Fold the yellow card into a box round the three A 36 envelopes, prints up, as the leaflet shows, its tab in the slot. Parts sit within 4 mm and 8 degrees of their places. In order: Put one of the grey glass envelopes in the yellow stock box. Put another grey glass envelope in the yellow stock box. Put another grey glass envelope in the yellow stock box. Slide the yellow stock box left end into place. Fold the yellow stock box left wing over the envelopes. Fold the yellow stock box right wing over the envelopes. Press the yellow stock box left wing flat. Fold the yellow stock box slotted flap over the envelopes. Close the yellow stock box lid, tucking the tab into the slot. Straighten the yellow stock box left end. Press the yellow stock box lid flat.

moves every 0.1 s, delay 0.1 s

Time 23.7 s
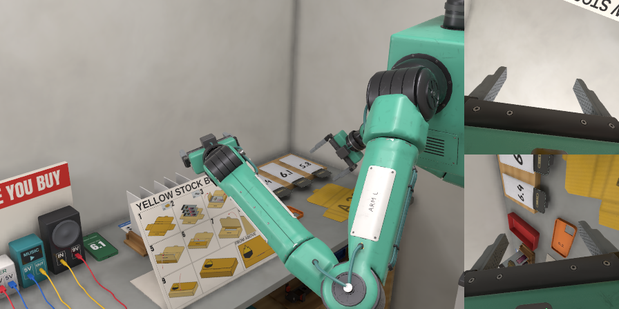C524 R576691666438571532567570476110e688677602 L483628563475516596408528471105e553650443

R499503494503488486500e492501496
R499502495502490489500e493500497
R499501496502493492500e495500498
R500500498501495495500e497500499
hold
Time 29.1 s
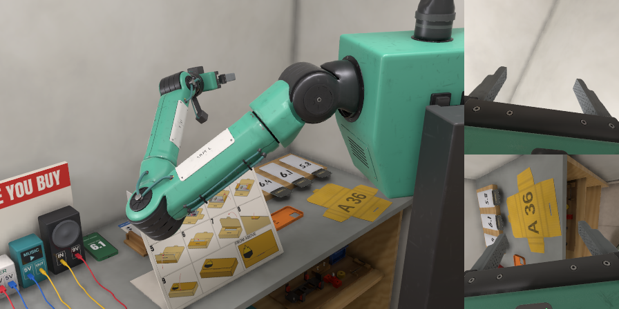C524 R634692640477573564563562452110e677677520 L490606631542516589411528537105e461640499

hold
hold
hold
hold
hold
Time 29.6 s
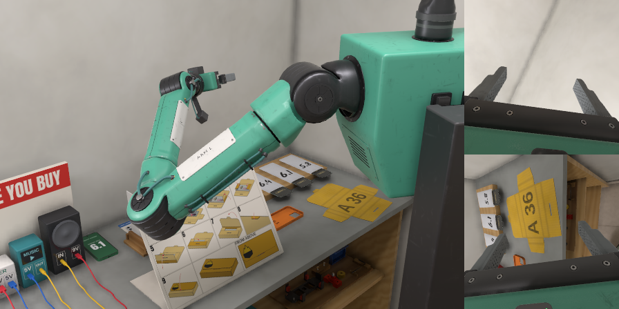C524 R634692640477573564563561452110e677677520 L489606630542516589411528537105e461640499

hold
L503498500500500499500
L506496502501501496500e500500504
L509494504502502493500e499500506
L513491507502503490500e499500509
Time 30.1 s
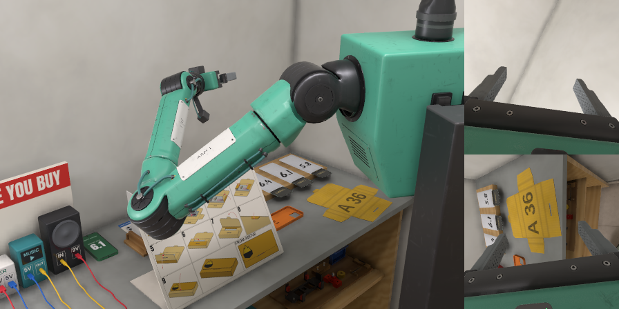C524 R634692640477573564563561452110e677677520 L491605632544513589413531538105e461640500

L516489509502503487500e499500512
L517488511503504485500e498500513
L517486513502504482500e498499516
L517485516501503479500e498498518
L516485518501502476500e498498520
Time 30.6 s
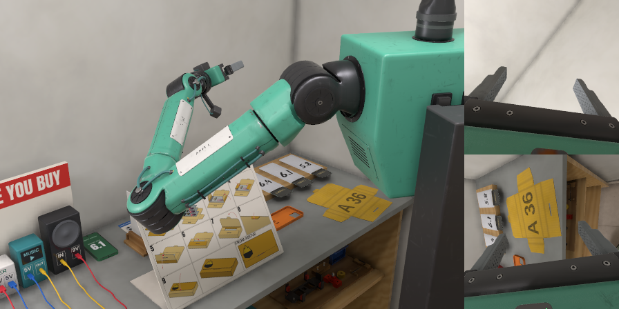C524 R634692640477573564563561452110e677677520 L498599639551495586428553545105e459639508

L513487521499502475500e498498521
L510489524497501473500e498496523
L506494527495499472500e498495524
L502501530492497471500e497494525
L499509534489495471500
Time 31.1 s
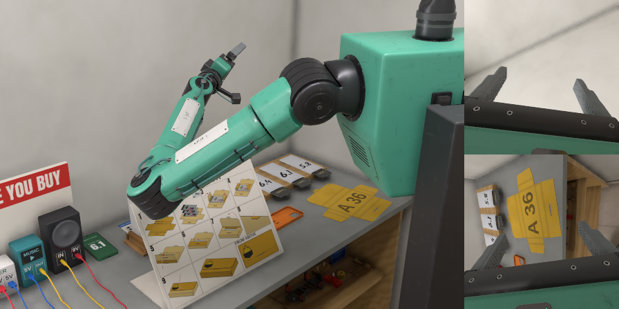C524 R634692640477573564563561452110e677677520 L502595655541473587469586541105e458637521

L495520538486492472500e498490528
L492531541483490473500
L491545542480487476500
L491557541477485480500e502489534
L492569537473484483500e504488536
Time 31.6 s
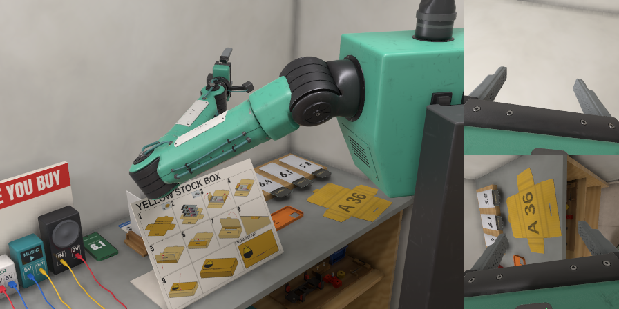C524 R634692640477573564563561452110e677677520 L497612675513486598507599513105e457632537

L494577529469483487500
L494581519467483492500e506483538
L493582508466484496500e507481538
L491578497464484500500e508479537
L488570486464484503500e509477536
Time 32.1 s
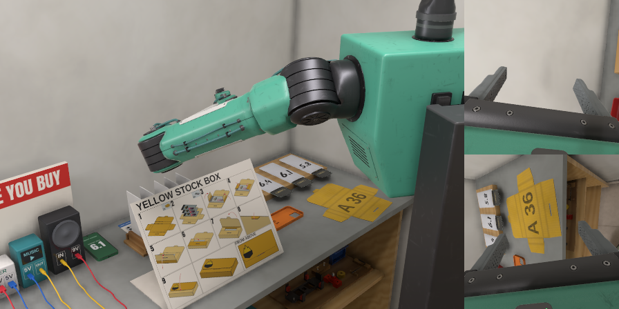C524 R634692640477573564563561452110e677677520 L492656687484543589531588463105e460623557

L484560476464485505500e510475535
L479548468464486507500e510474532
L477535463466486509500e510472530
L475523460467486509500e511473528
L473511459469487509500e511474525
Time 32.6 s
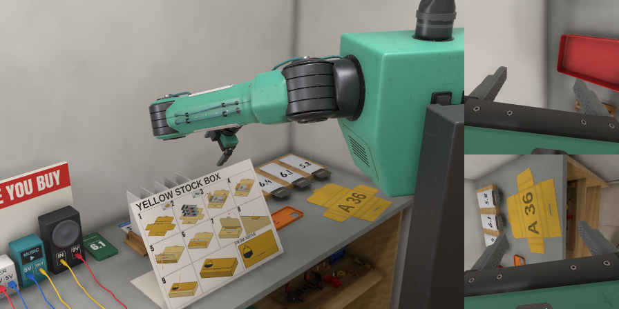C524 R634692640477573564563561452110e677677520 L480685669457585530541549423105e464609573

L475501460472488508500e510474522
L476493462475488507500e510477520
L479488465477488506500e509479515
L481485468480489505500e508480513
L485483472483490505500e508482512
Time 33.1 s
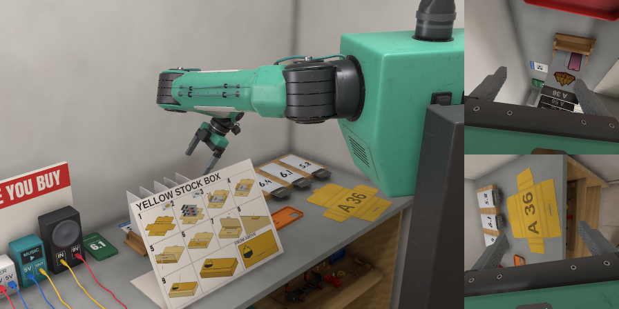C524 R634692640477573564563561452110e677677520 L468682651446583483554518418105e467595582

L488482476485491504500e507485509
L490484480488492503500e507488509
L492486484491493502500e506491508
L495488488493494502500e505493505
L497491491495496501500e505496506
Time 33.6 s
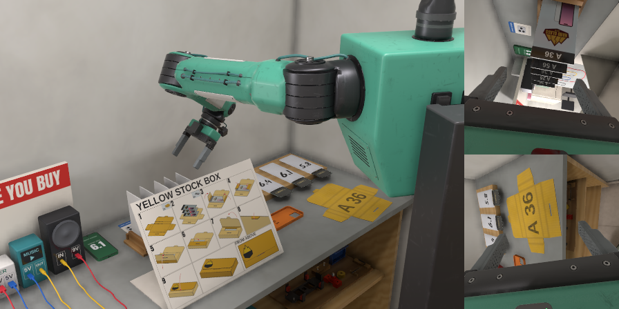C524 R634692640477573564563561452110e677677520 L462674640447573456566502425105e469588585

L499494495
hold
hold
L501502499499500501497
L503519495499499501497
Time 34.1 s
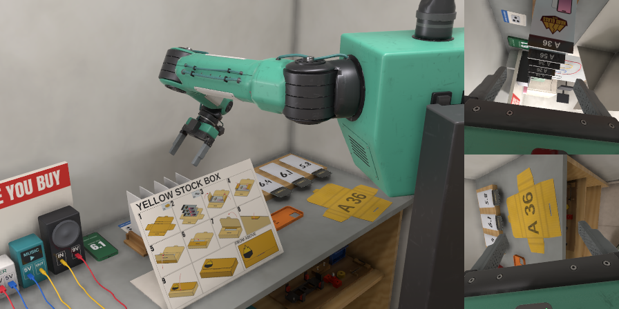C524 R634692640477573564563561452110e677677520 L461672638448571453567500426104e470587586

L505535491500499500497
L504533493500500500500
L501523497500500500496
L501516499
L501513499
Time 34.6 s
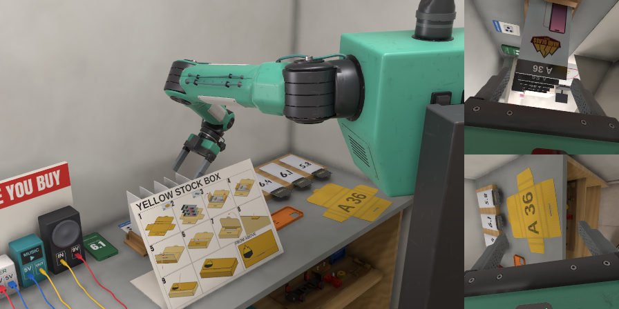C524 R634692640477573564563561452110e677677520 L462687636448570451568499427095e473597587

L501506499
hold
L501499499
L501499499500500500497
L501499499500500501497
